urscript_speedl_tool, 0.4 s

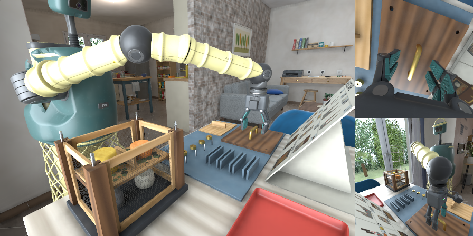R 330 270 701, 0 100 0, 76 0 -66, 74. Base. Camera 328, -1 29 96, 100 3 0

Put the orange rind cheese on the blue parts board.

speedl(in_tool([-0.026, -0.006, -0.096, 0.00, 0.00, 0.00]), a=5)
rq_move(87)
set_base([0.000, 0.000, 0.000])
